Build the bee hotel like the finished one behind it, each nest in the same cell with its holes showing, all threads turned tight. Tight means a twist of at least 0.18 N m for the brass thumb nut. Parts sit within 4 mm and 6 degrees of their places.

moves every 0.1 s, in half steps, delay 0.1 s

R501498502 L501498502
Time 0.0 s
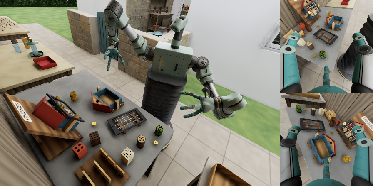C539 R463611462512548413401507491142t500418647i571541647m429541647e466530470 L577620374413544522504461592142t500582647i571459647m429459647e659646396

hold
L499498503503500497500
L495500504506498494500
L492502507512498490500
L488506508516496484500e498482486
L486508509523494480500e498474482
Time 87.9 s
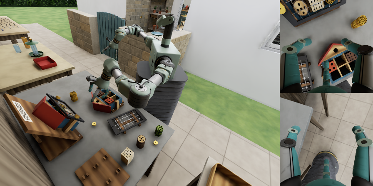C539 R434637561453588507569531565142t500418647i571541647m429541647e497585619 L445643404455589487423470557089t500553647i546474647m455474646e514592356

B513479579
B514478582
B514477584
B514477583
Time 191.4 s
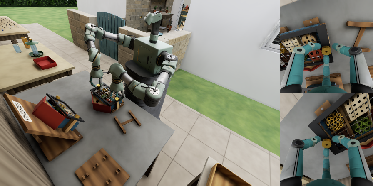C539 R434659456500600500473500404036t500475647i523513647m478513647e414574518 L477659421500600500592500461035t500525646i522487647m478487646e532610379

R502498499501532502500t500505500i495497500m505497500 L503496501500532500500t500495498i493504497m507504497
R501498502501568502500t500503501i498499501m500500501 L503498501500568500500t500491495i487508492m513508493
R501498504500604500500t500501499i496499498m504498498 L501498502498602501500t500485492i481512487m520511488
R503498503498632501500t500509495i487493492m513491492 L502496499498630501500t500485492m520511488
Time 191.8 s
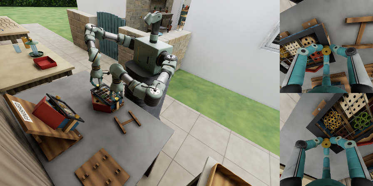C539 R434659455500600500457500410024t500480647i517509647m483510647e414574518 L477659421500600500584500446021t500518646i515490646m483491646e532609379

R503498501498644501500t500516491i479489486m521487486 L503496501498642501500i482513488
R503496501500646500500i478489487 L502494499500646500500t500485492
R503496501500648500500 L503494501500646500500t500484492i481514487m521512487
R503494501500648500500 L500494500500646500500
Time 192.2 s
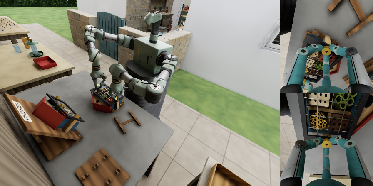C539 R434659456500600500407500464020t500482645i516508645m485509645e413577519 L477659421500600500524500403020t500518645i515490645m484491646e532602378

R503494501498648501500 L501494502500644500500
R503494501498648501500 L501494502500646500500
R503494501498648501500 L501494502500646500500
R501494502500648500500 L501494502498646501500
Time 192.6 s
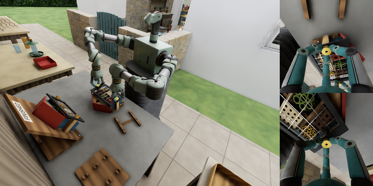C539 R434659456500600500410500544020t500482645i516508645m485508645e412581520 L477659421500600500446500416020t500518645i515490645m485491646e532596378

R501494502500648500500 L503494501498646501500
R501494502500648500500 L503494501500646500500
R503494501500648500500 L503494501500646500500
R503494501500648500500 L503494501500646500500
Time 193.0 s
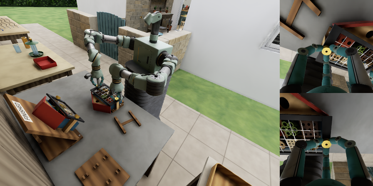C539 R434659456500600500472500596020t500482645i516508645m485508645e411585521 L476659420500600500402500482020t500518646i515491645m485491646e532590378

R503494501500648500500 L503494501500646500500t500483491i482515487
R503494501500648500500 L503494503500646500500
R503494501500648500500m520490488 L503494503500646500500
R503494501500648500500 L503494503500646500500
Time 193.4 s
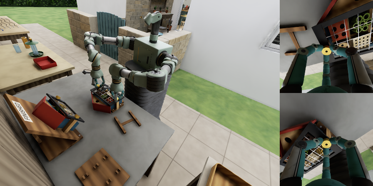C539 R434659455500600500552500585020t500482645i516508645m485508645e410590521 L476659420500600500420500559019t500518645i515491645m485491645e531584379

R503494503500648500500 L503494503500646500500
R503494503500648500500 L503494501498646501500
R503494503500648500500 L503494501500646500500
R503494501500648500500 L503494501500646500500
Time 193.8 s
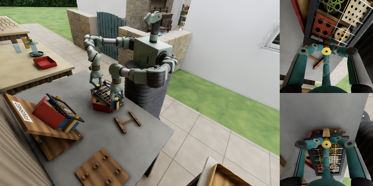C539 R434659456500600500598500519020t500482645i516508645m485509645e410595522 L477659420500600500488500599019t500518645i515491645m485491645e531580380

R503494501500648500500 L503494501500646500500
R503494501500648500500 L503494501500646500500
R503494501500648500500 L503494503500646500500
R503494501500648500500 L503494501500646500500
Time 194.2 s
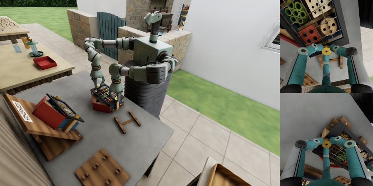C539 R434659456500600500580500441020t500482645i516508645m485509645e410601522 L476659420500600500565500576019t500518645i515491645m485491645e530576382

R503494501500640500500 L503494501500638500500
R503494501500602500500 L503494501500602500500
Ri478490486
Lm519513486
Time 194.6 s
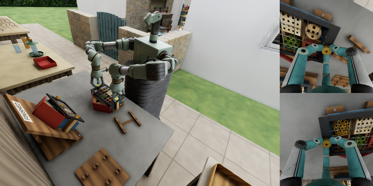C539 R434659456500600500516500401020t500482645i516508645m485508645e410607522 L476659420500600500599500510019t500518645i515491645m485491645e529573383

hold
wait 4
R504490501m519491489 L504490501
hold
hold
